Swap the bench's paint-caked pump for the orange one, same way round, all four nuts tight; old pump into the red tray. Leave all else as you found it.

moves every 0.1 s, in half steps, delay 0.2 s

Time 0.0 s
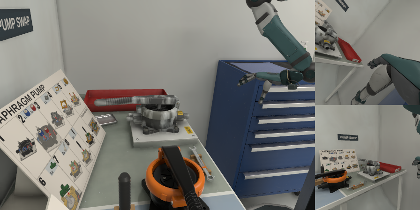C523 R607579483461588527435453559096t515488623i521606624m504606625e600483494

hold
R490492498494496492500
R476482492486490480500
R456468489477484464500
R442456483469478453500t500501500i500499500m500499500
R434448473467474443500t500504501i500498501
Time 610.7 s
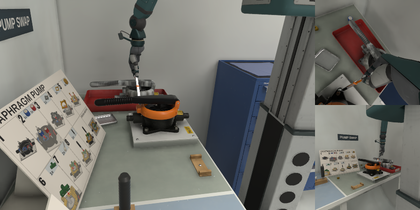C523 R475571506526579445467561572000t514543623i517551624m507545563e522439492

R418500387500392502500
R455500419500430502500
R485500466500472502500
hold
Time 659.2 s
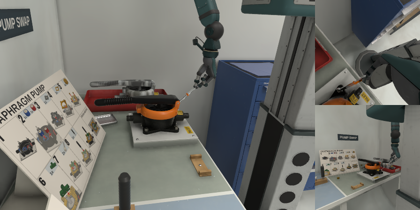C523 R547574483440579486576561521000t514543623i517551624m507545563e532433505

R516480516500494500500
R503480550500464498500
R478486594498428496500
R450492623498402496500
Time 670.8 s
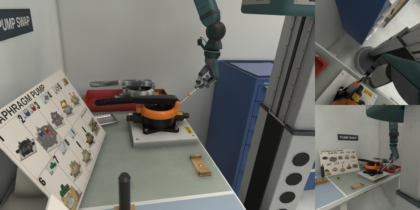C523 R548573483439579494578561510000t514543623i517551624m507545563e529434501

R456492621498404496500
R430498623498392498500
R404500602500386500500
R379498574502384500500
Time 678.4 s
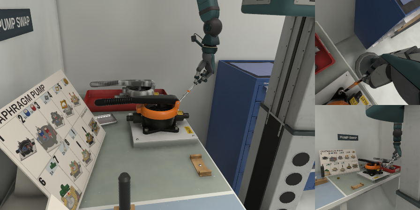C523 R546571494446580473571560537000t514544622i517552624m507545563e539428509

R373500574500384500500
R363500544500386500500
R358500516500386502500
R358500486500386502500
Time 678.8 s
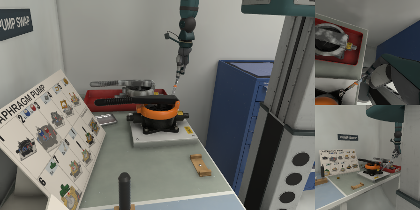C523 R528571511477580444531560574000t514544622i517552624m507545563e541424510

R363502456500386502500
R393502446500406502500
R445500463500448502500
hold
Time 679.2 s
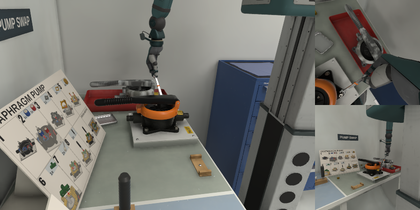C523 R498571508530579447461561569000t514544622i517552624m507545563e529430499

hold
hold
hold
R512506492500502502500
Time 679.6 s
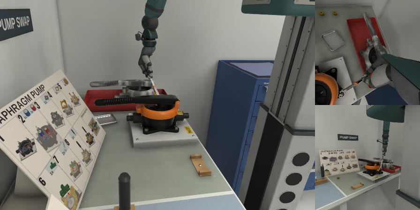C523 R495571505537580452451560563000t514544622i517552624m507545563e525432494

R522508486502500504500
R522512486
R516516490500502500500
R518512500500510500500
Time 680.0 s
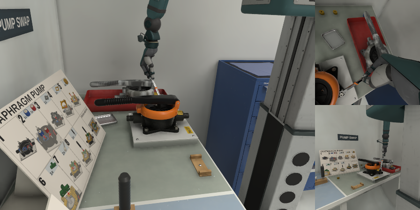C523 R497572504536581453451559564000t514544622i517552624m507545563e525431494

R528502512500524502500
R558496523502550504500
R593496528502576506500
R620502524498598504500
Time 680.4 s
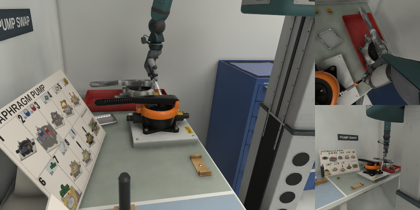C523 R501574504531581451455559568000t514545622i517552624m507545563e526431496

R630506506496610500500
R628508480494616498500
R621508452494616500500
R607506428496614500500
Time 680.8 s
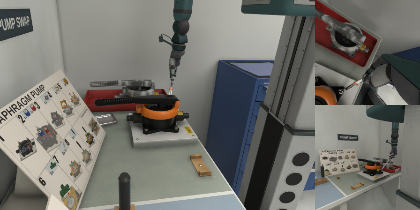C523 R524574508487581443512558580000t514544622i517552624m507545563e536427506

R586504408496614500500
R566506395496612502500
R544506391496604502500
R523500426498568500500
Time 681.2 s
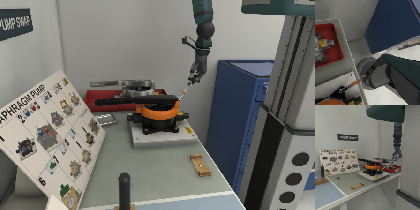C523 R542575496451580464561560551000t514544622i517552624m507545563e539429510

R510496476498524500500
R512488506
R514478518498494498500
R501480552498466498500
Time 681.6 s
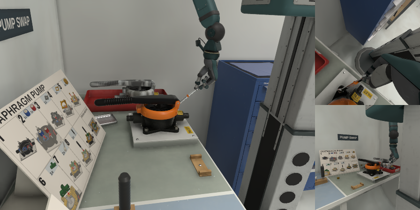C523 R547575482439579491577562515000t514544622i517552624m507545563e529435501

R476486592498430496500
R448492621498404496500
R420496617500392498500t506524488i506472484
R392500598500386500500
